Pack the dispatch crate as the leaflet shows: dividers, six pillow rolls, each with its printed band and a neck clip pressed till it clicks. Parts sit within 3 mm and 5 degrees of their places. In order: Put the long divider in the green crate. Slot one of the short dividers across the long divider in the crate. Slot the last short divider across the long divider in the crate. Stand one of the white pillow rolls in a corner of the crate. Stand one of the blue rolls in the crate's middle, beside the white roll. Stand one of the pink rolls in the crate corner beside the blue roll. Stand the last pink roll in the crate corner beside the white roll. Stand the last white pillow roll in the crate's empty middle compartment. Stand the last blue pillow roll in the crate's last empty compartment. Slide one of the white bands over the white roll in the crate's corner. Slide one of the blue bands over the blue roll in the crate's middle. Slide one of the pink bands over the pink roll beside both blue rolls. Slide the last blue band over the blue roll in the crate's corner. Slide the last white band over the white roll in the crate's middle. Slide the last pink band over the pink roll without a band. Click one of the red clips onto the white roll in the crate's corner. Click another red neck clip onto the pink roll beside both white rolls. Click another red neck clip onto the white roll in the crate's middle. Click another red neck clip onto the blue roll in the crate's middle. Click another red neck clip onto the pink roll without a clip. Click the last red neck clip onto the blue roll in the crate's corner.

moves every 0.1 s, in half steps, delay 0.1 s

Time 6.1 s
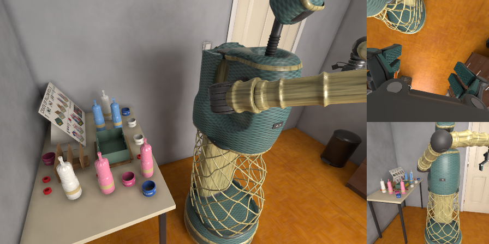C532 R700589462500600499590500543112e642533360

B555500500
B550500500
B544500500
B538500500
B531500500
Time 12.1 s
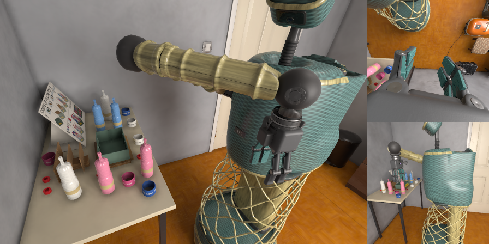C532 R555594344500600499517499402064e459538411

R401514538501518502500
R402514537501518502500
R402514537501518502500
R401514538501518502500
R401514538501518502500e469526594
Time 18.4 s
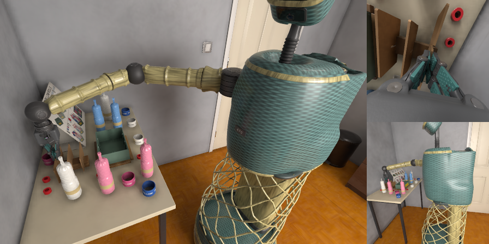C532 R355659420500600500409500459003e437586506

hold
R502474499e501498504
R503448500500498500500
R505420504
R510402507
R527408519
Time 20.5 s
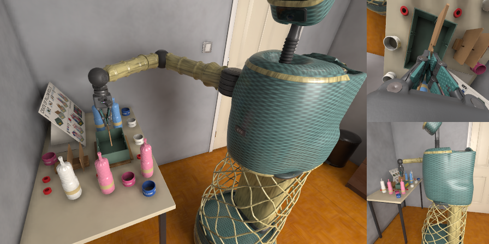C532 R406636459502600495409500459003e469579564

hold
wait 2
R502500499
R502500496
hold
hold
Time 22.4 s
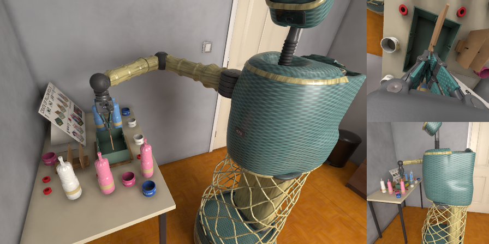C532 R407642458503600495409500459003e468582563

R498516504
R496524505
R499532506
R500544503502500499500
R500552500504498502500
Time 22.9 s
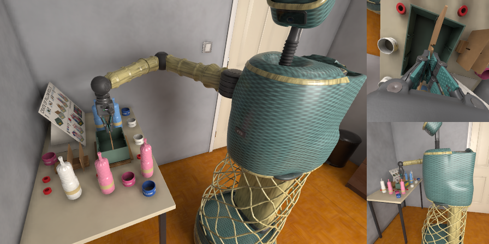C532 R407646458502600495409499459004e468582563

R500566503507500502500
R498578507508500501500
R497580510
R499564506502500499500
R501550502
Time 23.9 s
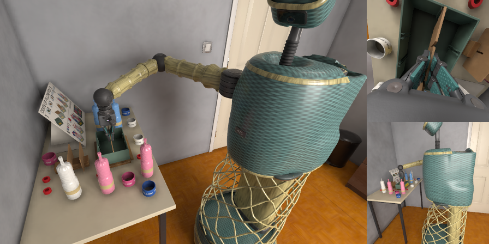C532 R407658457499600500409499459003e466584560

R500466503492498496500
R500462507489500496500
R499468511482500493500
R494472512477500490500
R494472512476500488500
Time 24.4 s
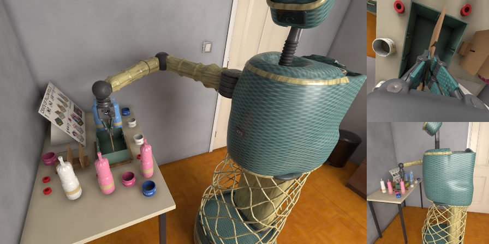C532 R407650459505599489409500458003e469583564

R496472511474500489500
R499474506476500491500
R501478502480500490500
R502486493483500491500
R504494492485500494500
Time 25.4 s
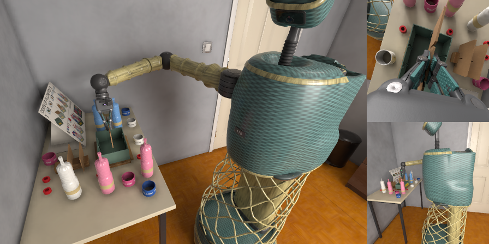C532 R407644459518590461409500459003e476583571

hold
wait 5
R502498496
hold
hold
hold
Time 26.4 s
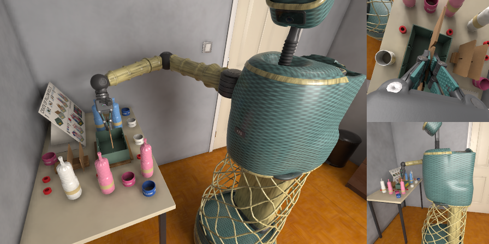C532 R407644458518590461409500459003e476583571

R502504499497500500500
R500508497496502498500
R499508498
R499508498
R502510499
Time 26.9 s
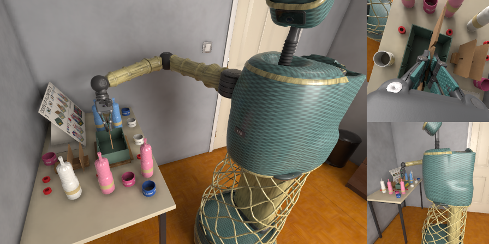C532 R407646458518589459409500459003e476584571

R502512499
R502510499
R502508499
hold
hold
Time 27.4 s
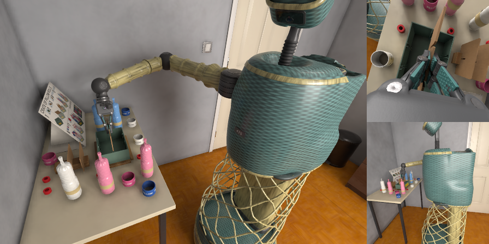C532 R407649458518590459409500459003e476584571

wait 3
R498500501501500502500
R498500504
R500504503501500502500
R502508499504500502500
R503512498
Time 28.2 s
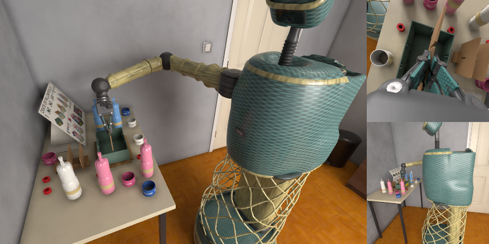C532 R407649459517590460409499459003e476584571

R502516499504500502500e496508495
R500522497e496510495
R502532496504500502500e495512494
R504544495504500502500e492508493
R504552495504500502500
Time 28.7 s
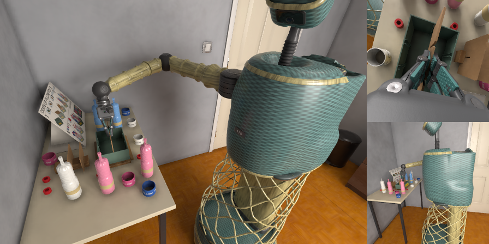C532 R407655458516592463409500459003e475586570

R500546497
R502538499
R502524499
R500510500
R500504500
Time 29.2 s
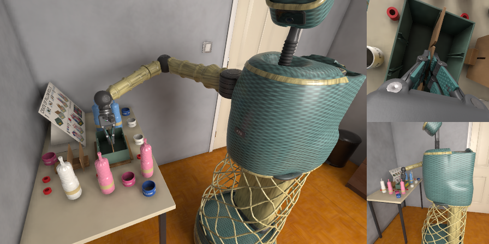C532 R407666458516592465409500459003e473588568

hold
hold
R500504500500500500514
R500504500500500500510
hold
hold
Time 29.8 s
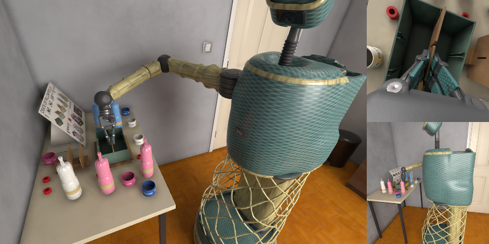C532 R407667458516592465409500459015e473588568

hold
hold
hold
R502472499505500504500
R502442499511500504500
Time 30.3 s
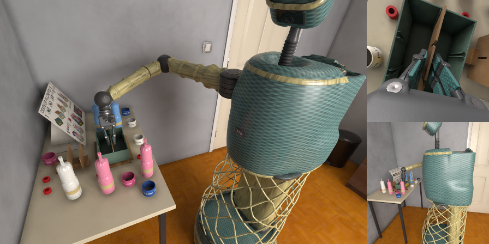C532 R407667458515592465409500459016e473588568

R500416497512500506500
R496408491512500506500
R477424473512500503500
R455448448512500503516e443492443
R438474429514500505500e428496422
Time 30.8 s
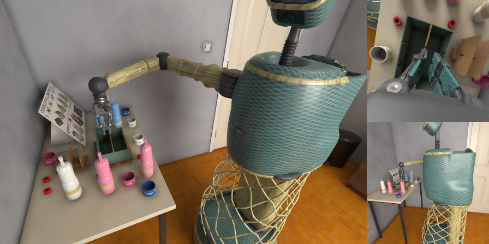C532 R403646454510596475409499460016e470583566

R430490422514498505500e425494409
R431496419512500506500e427496405
R430498418512500506500
R428498419512500506500
R430500418512500506500
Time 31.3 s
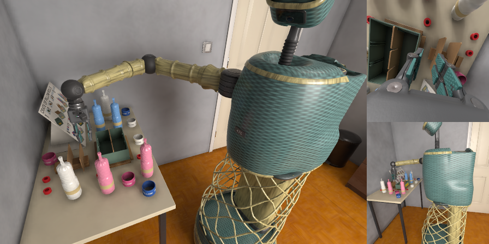C532 R384643433507599487409501459032e452582541

R438504426510500507500
R449512441512500509500
R466518463513500507500
R483518481512500506500
R495512494506500505500
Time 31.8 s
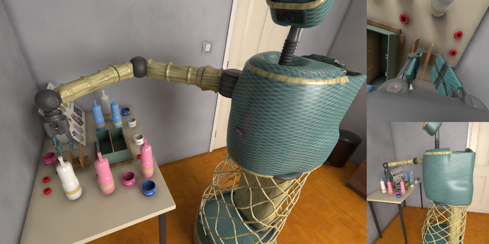C532 R370646417502600498409501459032e440580516

hold
hold
hold
hold
R501498502
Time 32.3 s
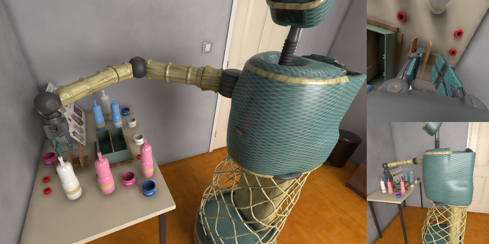C532 R370647417500600500409500459032e440580514

hold
R500498503
R501500502
hold
hold
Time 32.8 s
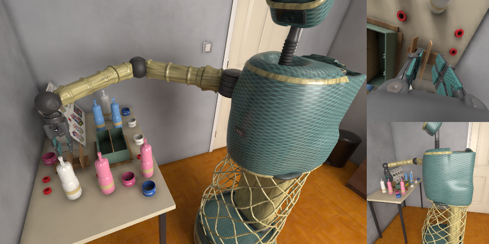C532 R370647418500600500409500459032e440580515

hold
R500518500500500500486
R500536500e498522497
R499546498
R499546498
R502534499
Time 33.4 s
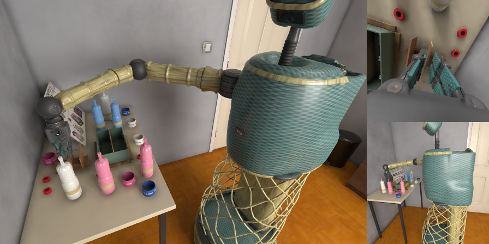C532 R370654418500600500409500459018e440583514

R502520499
R502506499
hold
hold
R500500500500500500482
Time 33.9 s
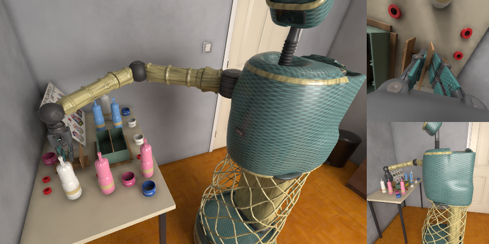C532 R370659418500600500409500459018e440585514

R500500500
hold
R502498499
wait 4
R500498497
hold
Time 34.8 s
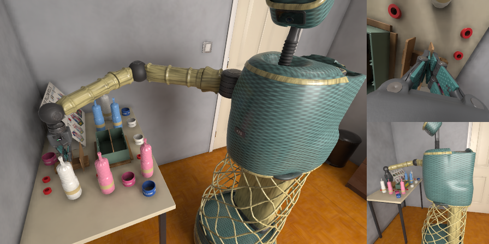C532 R370659418500600500409500459003e440585514

hold
hold
R502476499
R502448499
R507420502501496502500
R512406506501488502500
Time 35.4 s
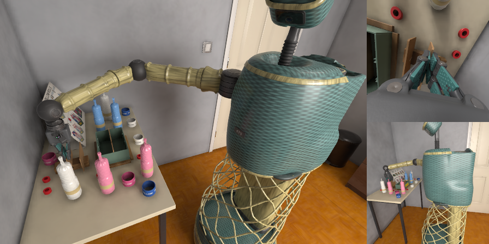C532 R370654417500600500409500459003e440583514

R524414515500478500500e509474526
R533434523502470499500
R538456526502464499500
R539470528502464499500
R541482527502464499500
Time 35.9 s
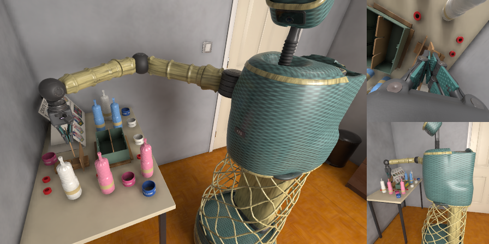C532 R376634422499600500420499440003e443575522

R538488526500464497500
R538492526499464498500
R538494526500464500500
R539498528500464500500
R539500525502464499500
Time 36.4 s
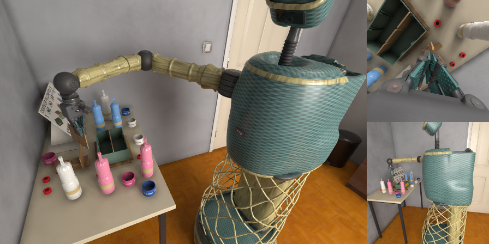C532 R387631430499600500446499416003e448574533

R538504526502464499500e520510535
R538504526502464499500e520514535
R538504526500464500500
R539504525500464500500
R539506525502464499500
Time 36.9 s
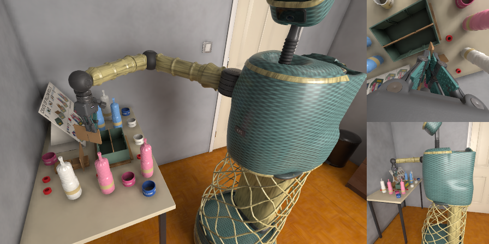C532 R397631438499600500478500402003e453576544

R537504525502466499500
R537506525499466496500
R539506525500464493500
R539506525501464492500
R538508526503464490500
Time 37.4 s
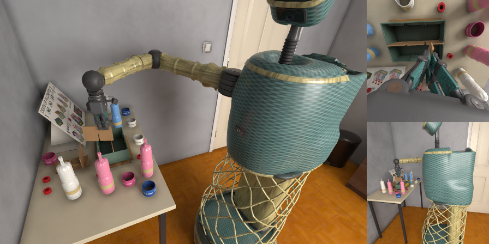C532 R408633445502600500512500401003e459577553

R535510523503468490500
R529510521504474492500
R520508513504482495500
R512506506502488499500
R507504502
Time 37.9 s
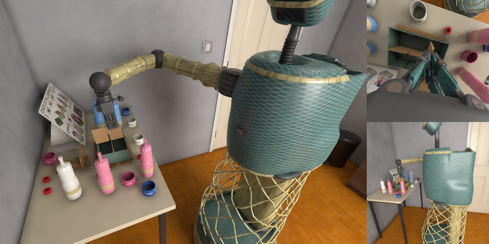C532 R416636451509600504539500408003e463578557

hold
hold
hold
hold
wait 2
R500504497
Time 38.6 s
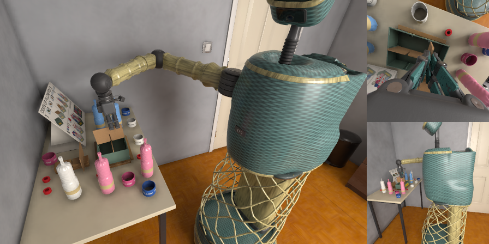C532 R417637452508600504541500409003e463578558

R500512497499500498500
R502516499
R502516499
R502514499
R500514497
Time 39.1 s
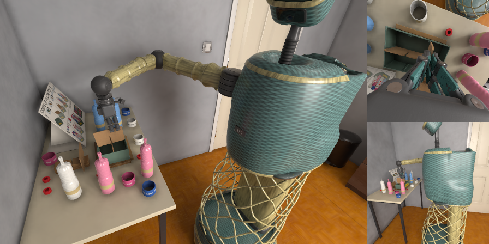C532 R417640451509600504541499409003e463579557

R499510498
R500506500
hold
R502500499
hold
hold
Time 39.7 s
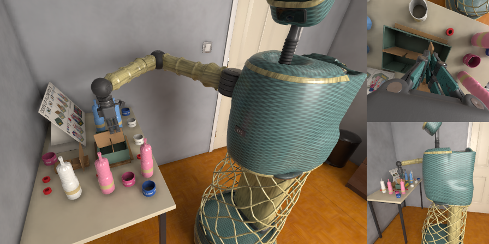C532 R417642451509600504541499409003e463579557

hold
R500502497500502503500
R500506497
R502512499498500504500
R503516500498500504500
R504520502498500507500
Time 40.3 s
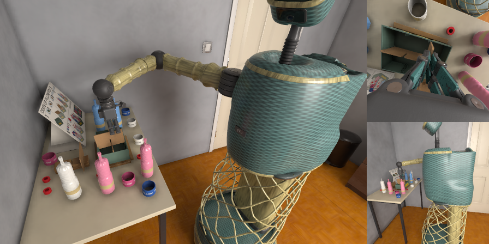C532 R417644451507600503540500408003e463579558

R504526499496500508500
R504528499496500508500
R503532500
R502540499
R502544499498500501500
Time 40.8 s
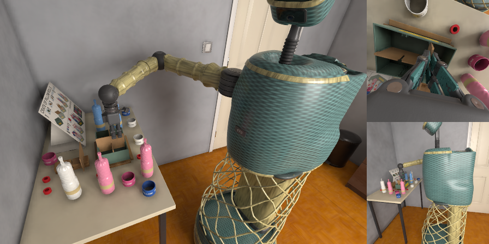C532 R418652452502600501540500408003e465581560

R500540500
R500532500
R502520499
R502512499
hold
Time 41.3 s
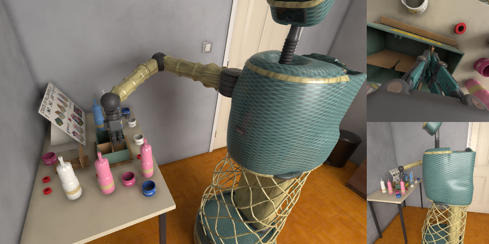C532 R418661452501600500540500409003e465583560

hold
R500504500500500500514
R500504500500500500510
hold
hold
hold
